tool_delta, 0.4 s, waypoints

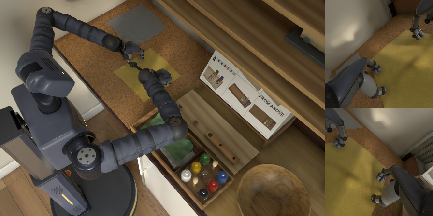R -11 1312 901, 0 100 4, 67 -2 74, 44, tips 15 17 125, 24 77 126, 6 76 126, -10 41 66, -21 39 60. L -141 1313 1049, 3 100 -1, -82 2 -57, 44, tips 15 -17 124, 24 -76 125, 7 -76 125, -10 -40 66, -21 -39 59. Base. Camera 1332, 0 87 50, 100 0 0

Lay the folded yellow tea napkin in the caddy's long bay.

R500500506499500499501t500500500i500500500m500500500l499500500 L500500508501500499500t500500500i500501500m500501500r500500499l500500499 B500500500
